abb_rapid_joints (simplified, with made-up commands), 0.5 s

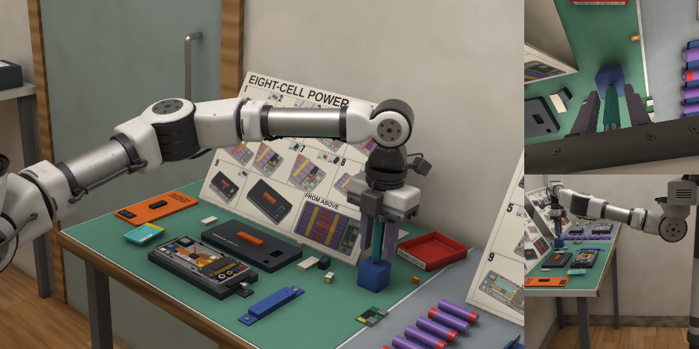R joints -16 104 90 64 79 96 116, 850 -177 926, 1 2 -100, 26 -96 -2, 35. Torso joints 538. Base. Camera 132 -912 1466, 51 77 -38, 84 -53 3
MoveAbsJ [-16.1,103.9,90.1,64.1,78.8,96.4,116.2], v10, fine, tool0;
g_MoveTo 34.8;
Set_torso [537.6];
Set_base [0.0,0.0,0.0];

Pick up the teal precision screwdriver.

MoveAbsJ [-15.8,104.9,89.6,63.2,78.3,97.5,116.6], v10, fine, tool0;
g_MoveTo 0.0;
Set_base [0.1,0.0,0.0];
